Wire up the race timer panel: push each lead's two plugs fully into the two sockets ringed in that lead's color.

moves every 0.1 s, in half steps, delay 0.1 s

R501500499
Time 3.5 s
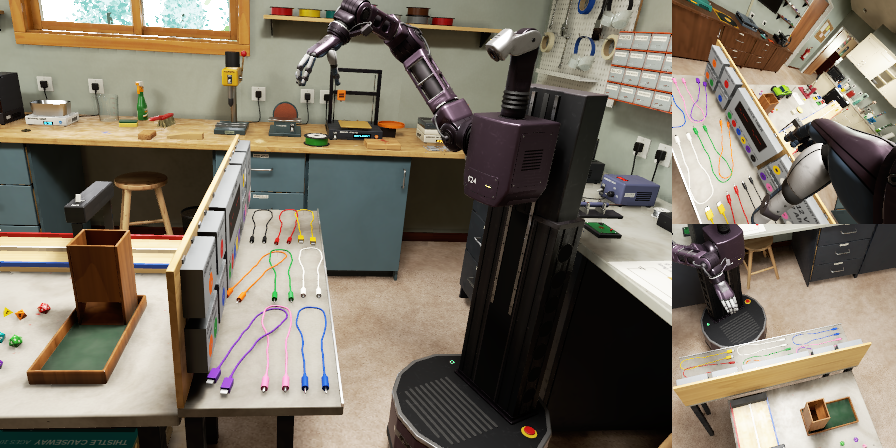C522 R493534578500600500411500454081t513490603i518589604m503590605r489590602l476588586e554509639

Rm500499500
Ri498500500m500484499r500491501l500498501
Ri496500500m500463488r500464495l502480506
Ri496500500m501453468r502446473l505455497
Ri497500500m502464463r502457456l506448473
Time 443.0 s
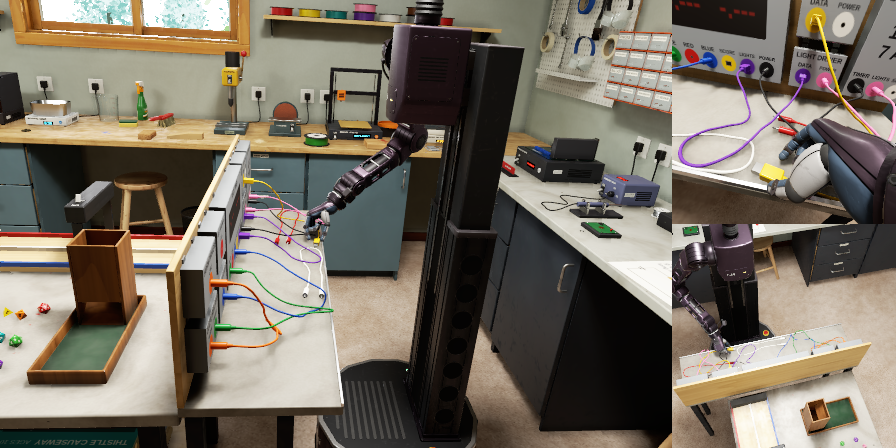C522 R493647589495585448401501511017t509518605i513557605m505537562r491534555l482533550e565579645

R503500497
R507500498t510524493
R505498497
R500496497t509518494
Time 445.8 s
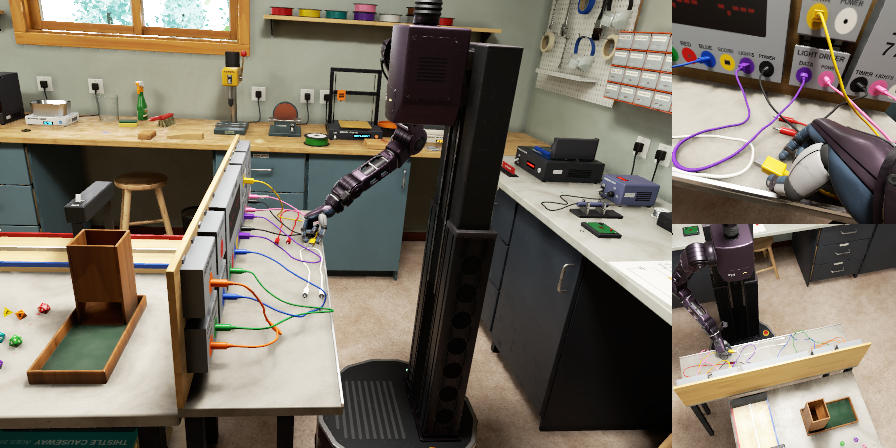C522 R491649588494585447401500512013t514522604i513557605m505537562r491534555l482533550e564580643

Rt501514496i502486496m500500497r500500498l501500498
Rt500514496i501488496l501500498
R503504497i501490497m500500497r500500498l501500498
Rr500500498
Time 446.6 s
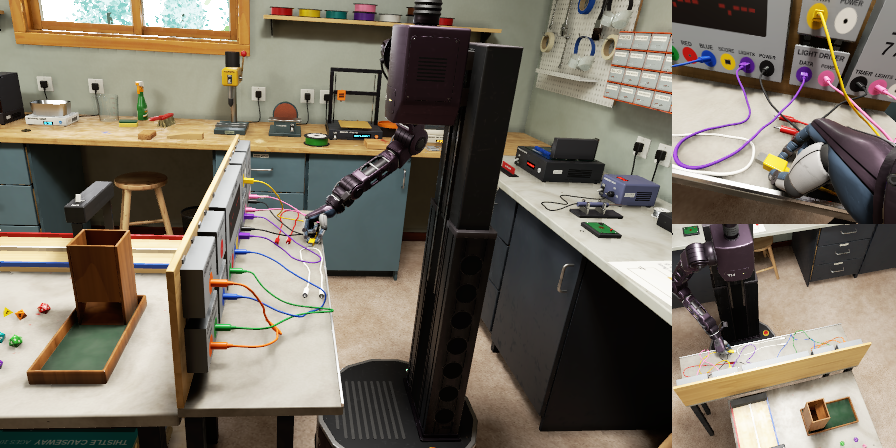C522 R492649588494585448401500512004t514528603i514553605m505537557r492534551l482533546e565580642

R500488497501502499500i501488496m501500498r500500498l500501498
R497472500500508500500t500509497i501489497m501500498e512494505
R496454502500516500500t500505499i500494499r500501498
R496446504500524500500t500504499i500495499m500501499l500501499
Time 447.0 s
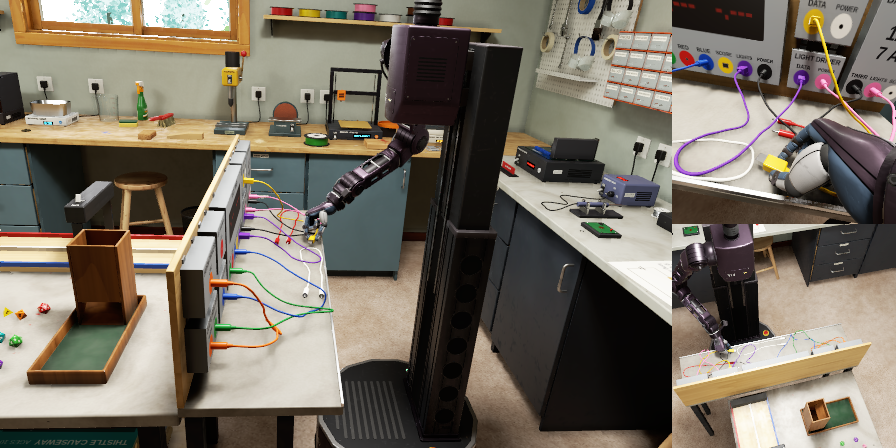C522 R491646588492585448401500515005t513528604i514553605m506537554r492534549l482534544e566580643

R495444503500534500500l500501500
R493446507500540500500t500505499m500500501r500501500
R491448513500540500500t500507498i501493498
R490448520500540500500t500509497i501491497m499500500
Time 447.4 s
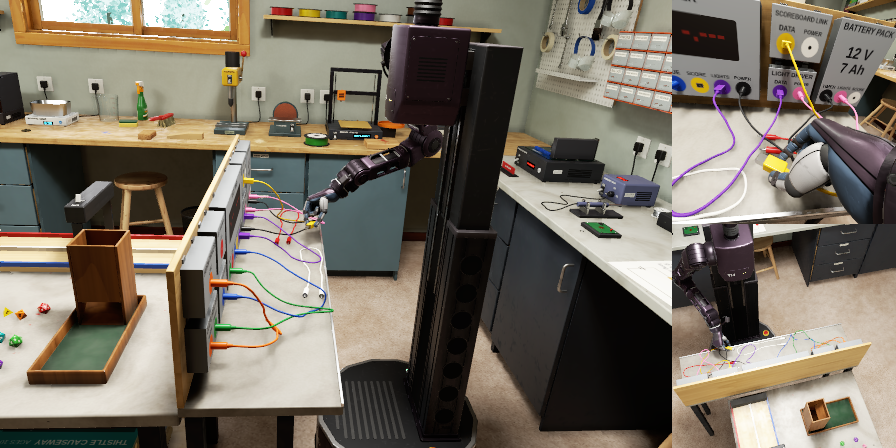C522 R490634590481585451407501538006t513527604i513553605m506537554r492535548l482535544e576579636

R487446526501540501500t501510497i502490497r500501499l500500499
R486444528501540501500t501511496i502488496e527504446
R485442529500540500500t501513496i502487496m500500499e510506461
R485442529500542500500e495508479
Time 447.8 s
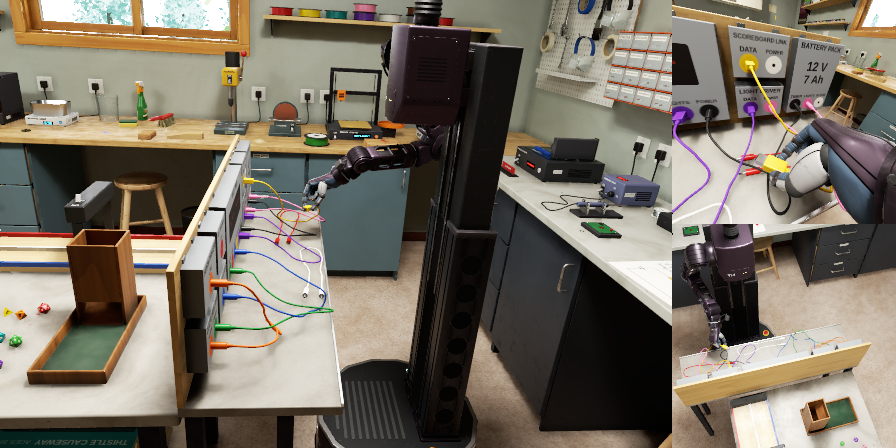C522 R488623595468585458421500561005t513528604i513552605m505538553r492536547l482535543e583580625

R485444529500540500500t502513496i502487495e483510493
R483444528501540499500e477514490
R483444528501538499500t502511497i502489496e476518470
R486452522500534500500t502512496i502488496e481518459
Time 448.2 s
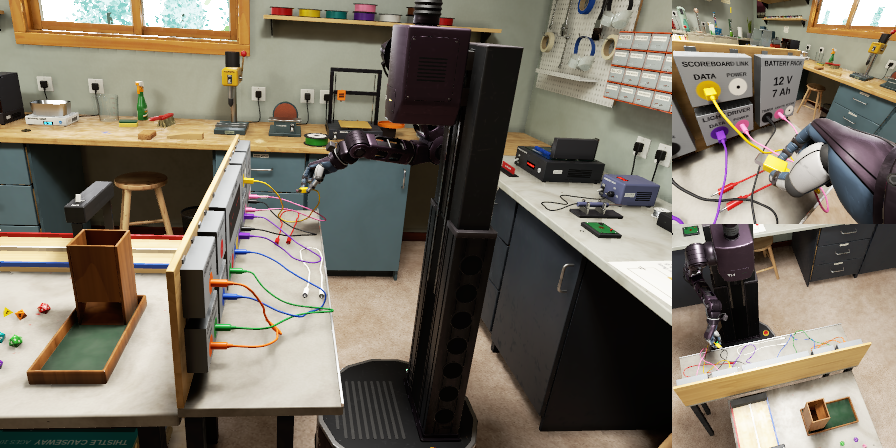C522 R485612602458585469441501581005t513528604i513552605m505538553r492536547l481535543e581582622

R490466515501524501500t502513496i502487496
R492480509501516501500t501511497i501489497
R496492504t501506498i500494498
Rt501505499i500495498m500500501
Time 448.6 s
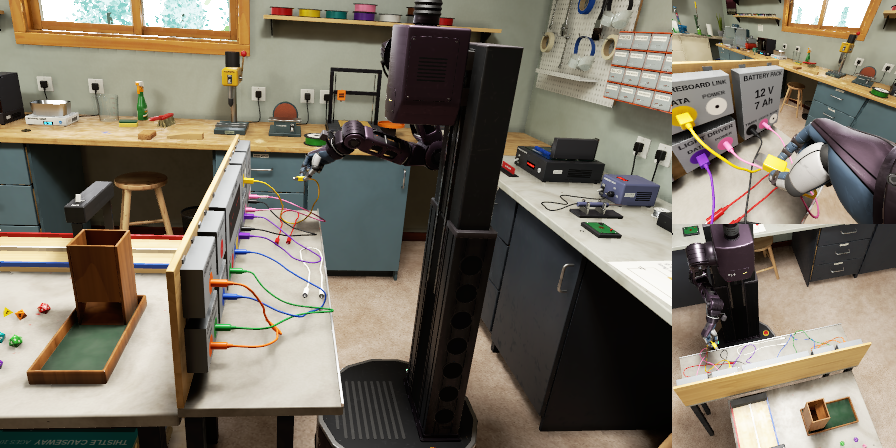C522 R483606606453585476455500589005t513528604i513552605m505538552r492536547l481535543e578585615

Rr500499501l501500501
Rm500500502
hold
B500503500
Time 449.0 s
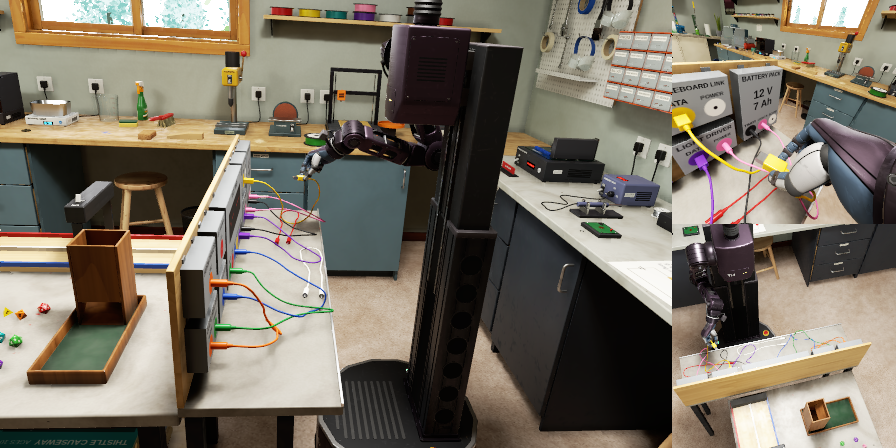C522 R483606606453585476455500589006t514527604i513553605m505537554r492535548l482535543e578585615

B500512500
B500525500
B499537500
B499547500
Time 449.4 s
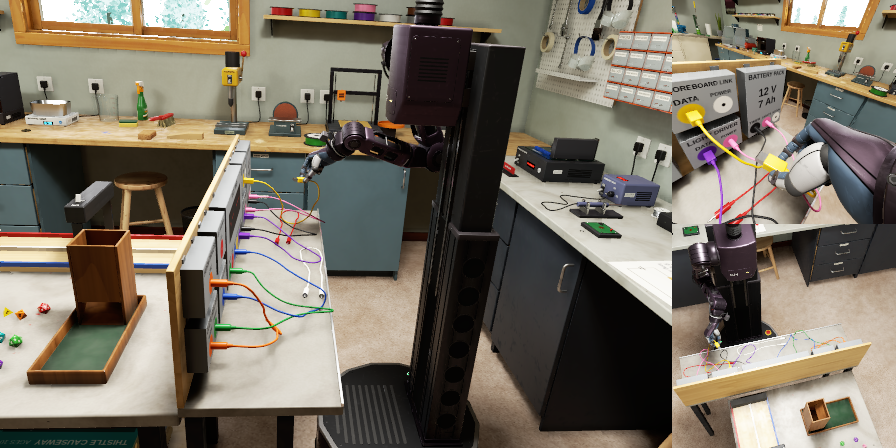C522 R483606600453585476455500589006t514527604i513553605m505537554r492535548l482535544e578585609

B499555499
B500562499
B500564500
B499565500
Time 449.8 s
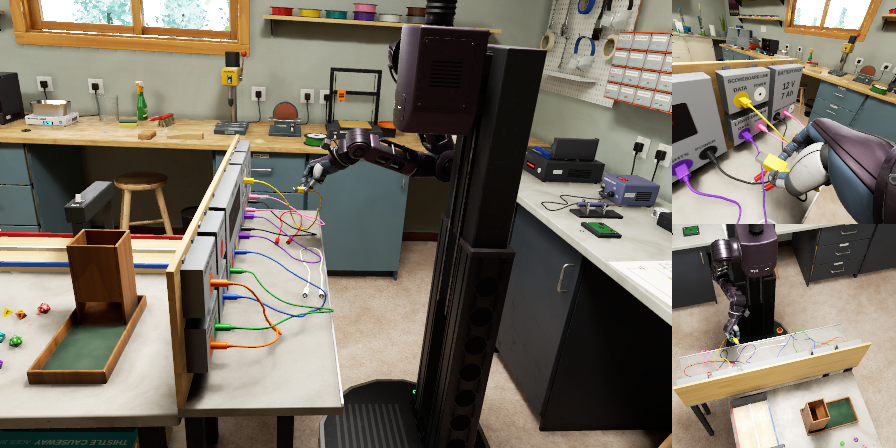C522 R485606578453585476455500589006t514527604i513553605m505537554r492535548l482535544e580585586

B499564499
B499561499
B499555500
B499547500
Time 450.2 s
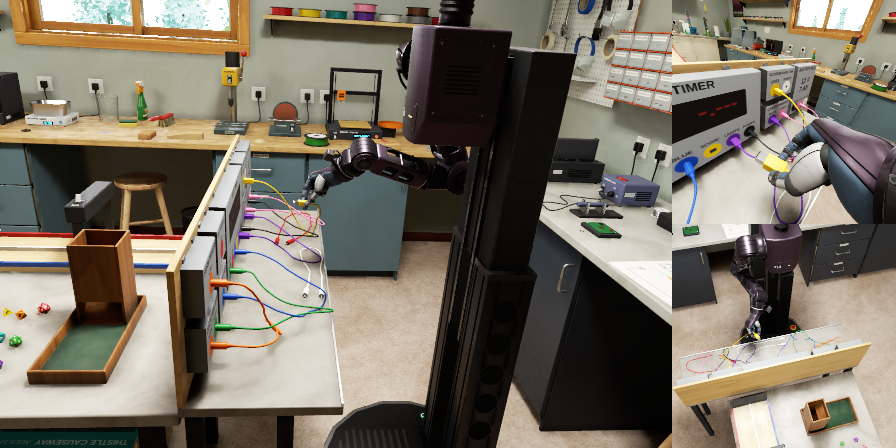C522 R488606548453585476455500589006t513527604i513553605m505537554r492535548l482535544e582585560

B500536500
B500525500
R498500506499500499500 B500513500
hold
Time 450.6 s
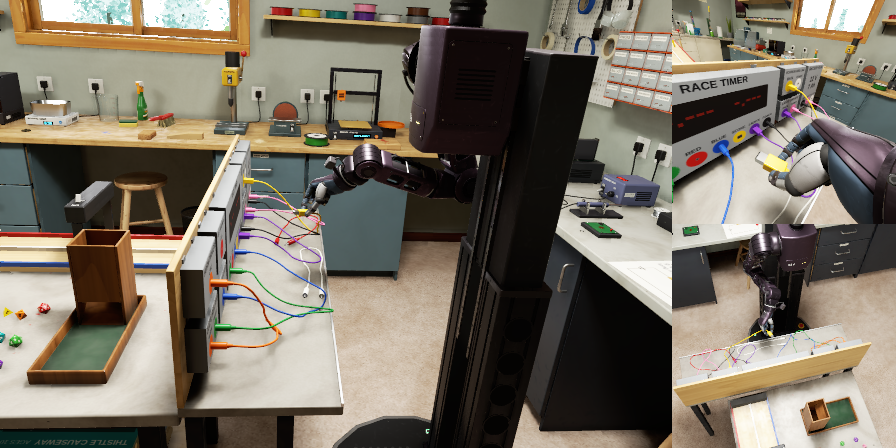C522 R489605533453585476455500589006t513527604i513553605m505537554r492535548l482535544e584585543

R499500504
hold
hold
hold
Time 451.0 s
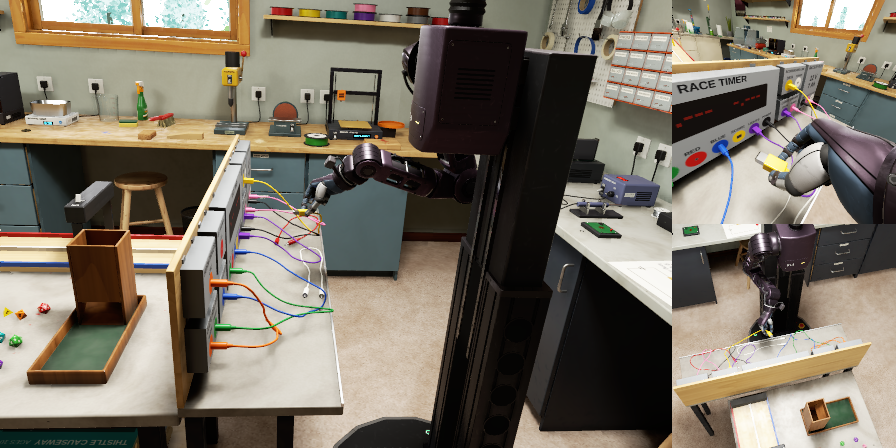C522 R489606534453585476455501589006t513527604i513553605m505537554r492535548l482535544e584585542

R494508498501504499500
R485518505501510499500
R471536512501518496500
R458552514502526494500
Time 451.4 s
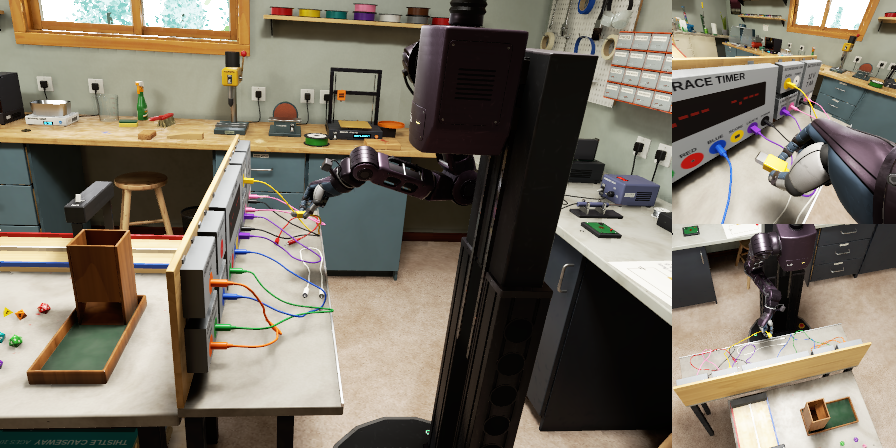C522 R487608535453585478459500591006t513527604i513553605m505537554r492535548l482535544e582586541

R449566516504534490500t500506498i501494499e433524464
R442570518504536490500t500508497i501492498e420524469
R436564518504528490500t501509497i501491498m500500499e418520475
R433556515502520491500t502510497i502489497r499501499e418514478
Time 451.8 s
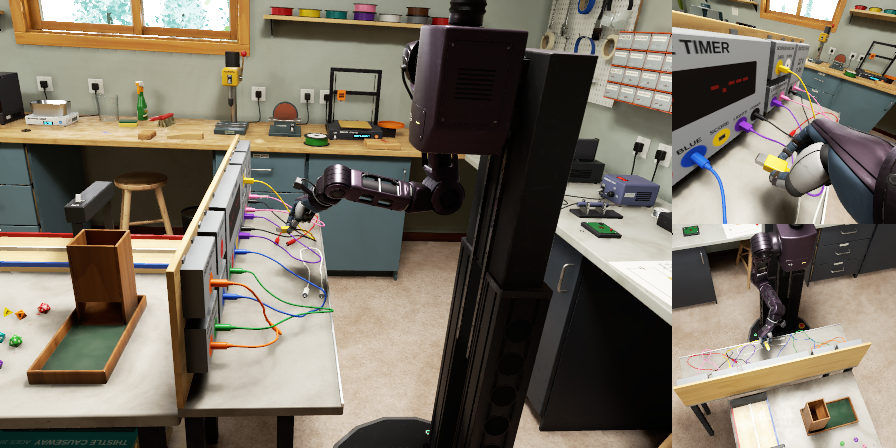C522 R477621539455589490480501598005t512528604i513553605m505537554r492535548l482535544e570590534

R434546511501510493500t502511497i502487496l500500499e421508489
R437536505501504493500t502513496i502486495e429504496
R441526504
R446516500500500497500t502514495i502486495m500501499
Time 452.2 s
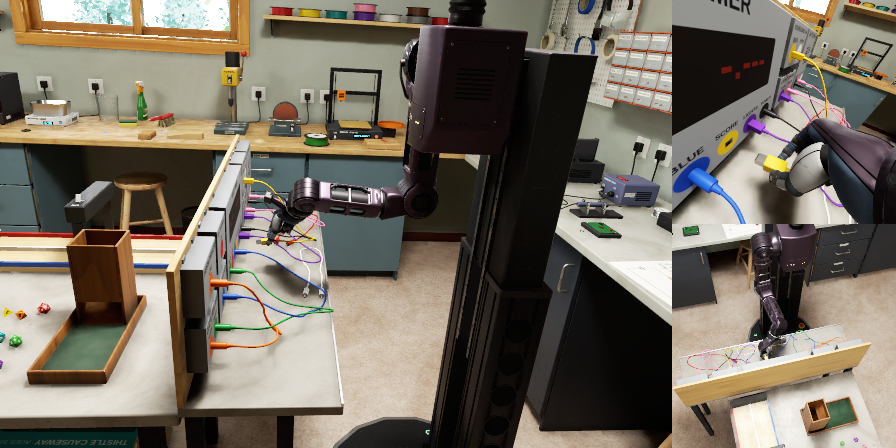C522 R464630541459591494487501599004t513528604i513552605m505537553r491536547l482535543e554592531

R459508498
R471502496
R484498497t502509497i501491497
Rt501505499i500494499
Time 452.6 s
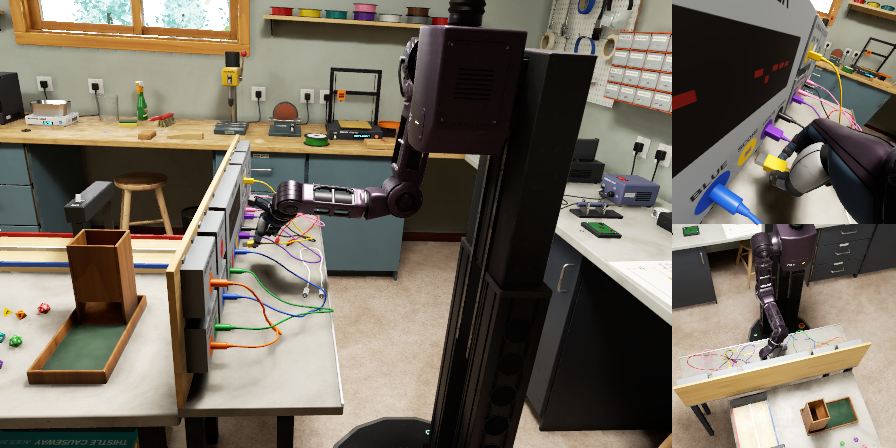C522 R456632541460591494487501599005t513528604i513552605m505538552r491536547l482535543e545592530

Rm500499501l500500501
Rm500499502r500499501
hold
hold
hold
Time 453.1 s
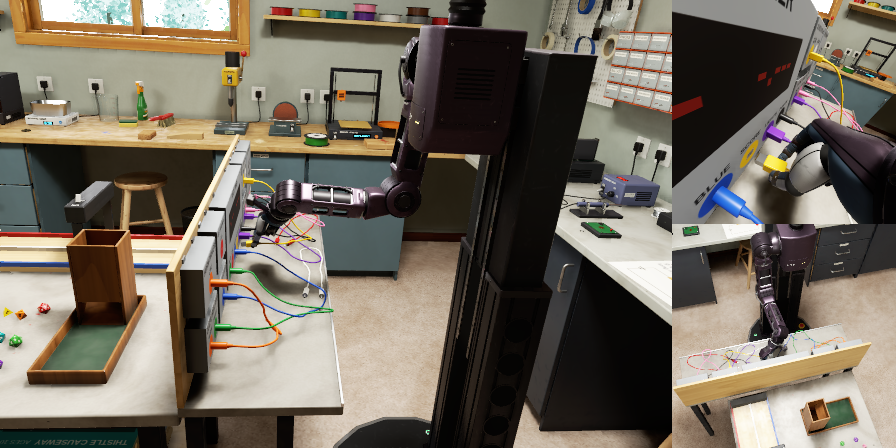C522 R455632541460591493486501599005t513527604i513553606m505537554r491535548l482535544e544592530

hold
R501500499
hold
R501498499
R501498499
hold
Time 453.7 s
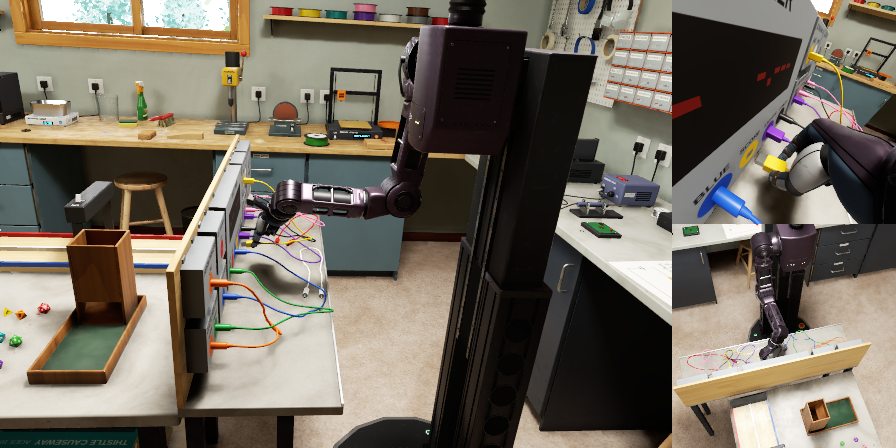C522 R456632541459591493486501599005t513527604i513553606m505537554r491535548l482535544e544592530

hold
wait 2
R498500496504504501500e495500503
R495500493507508507500e492500503
R492500491509508508500
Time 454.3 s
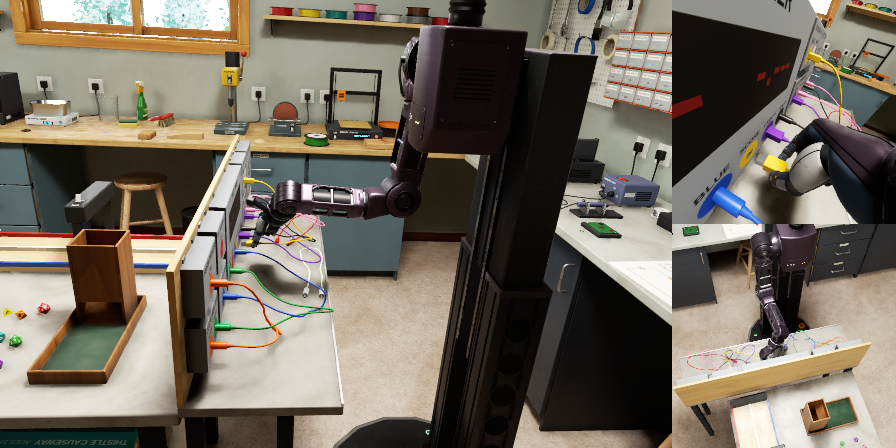C522 R455632541459591496488499599005t513527604i513553606m505537554r491535548l482535544e544592530

R491500492509508508500
R494500492506506505500
hold
R497498497
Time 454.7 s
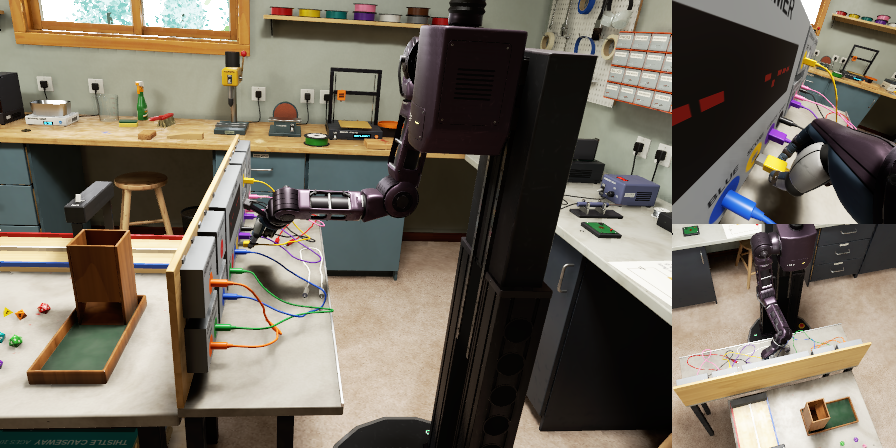C522 R454632540454589502493494600005t513527604i513553606m505537554r491535548l482535544e543592529

R496498499
R494498498
R493500496
R493500496
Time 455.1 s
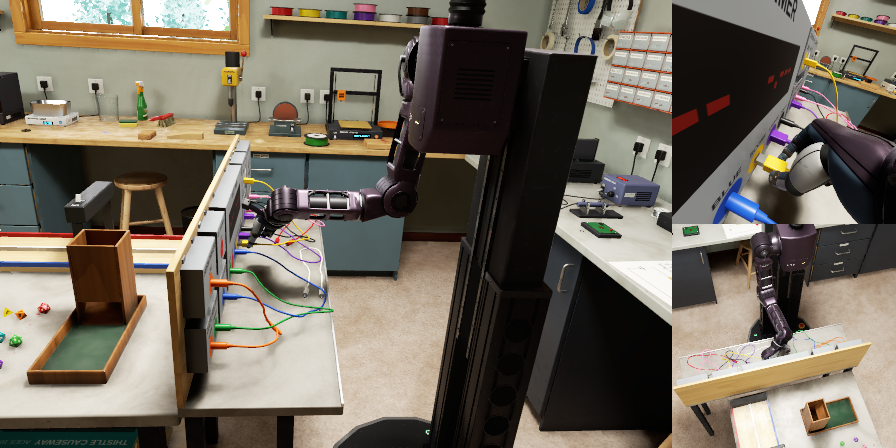C522 R453632540454589502493494600005t513527604i513553606m505537554r491535548l482535544e542591529

R493500496
hold
Rt502507498i501492497
Rt503509498i502490497
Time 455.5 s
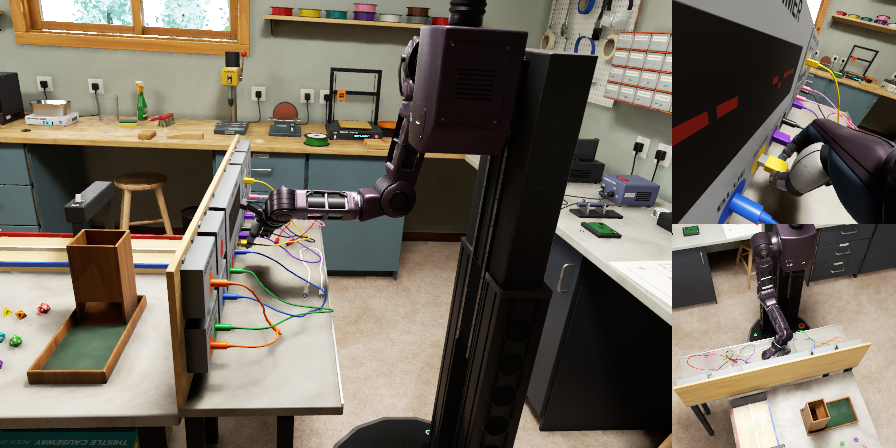C522 R452632540455589502493494600005t512528604i513553606m505537554r491535548l482535544e541591529

Rt503510497i502489496m500500499r500501499
Rt503512496i502488496l500500499
Rt503513495i502486495
Rm500501499
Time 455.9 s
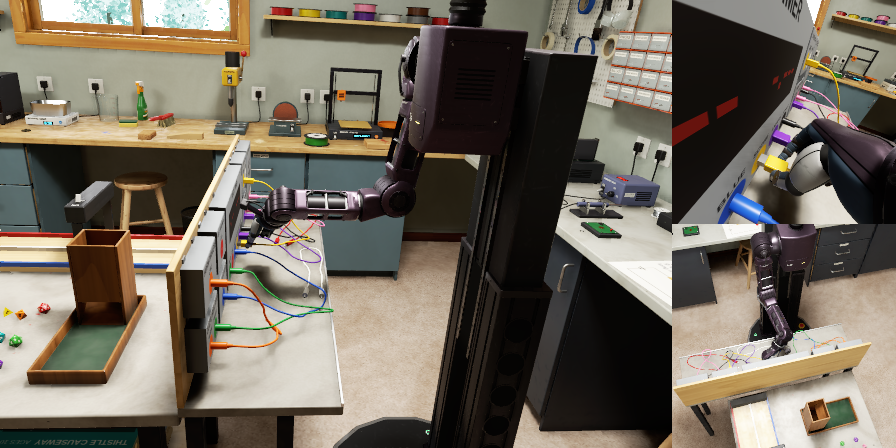C522 R452632540455589502493494600004t512528604i513553605m505537554r491536548l481535543e541591529

Rt504518493i504480492
R497498497500504497500t504520492i504479491e489498503
R496498496500506497500i503478491e485498505
hold
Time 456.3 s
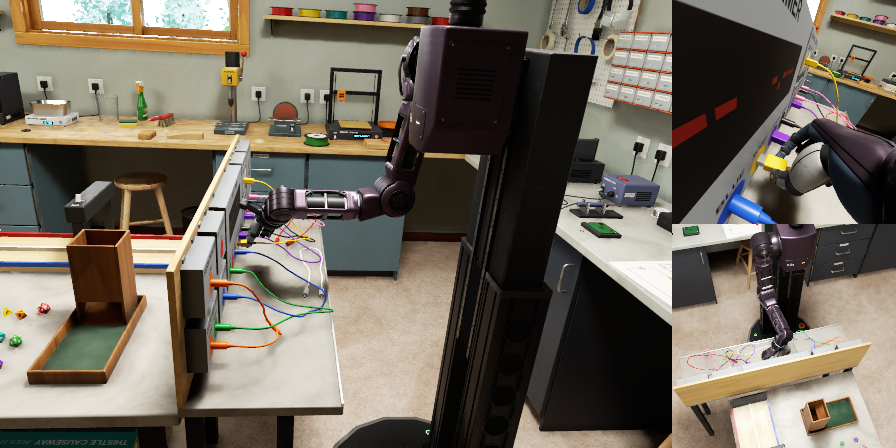C522 R452632540456590503495494600004t513530603i517553606m505538553r491536547l481535543e540591529

R490500494
R488500495
R486500495
R486500495t506519492
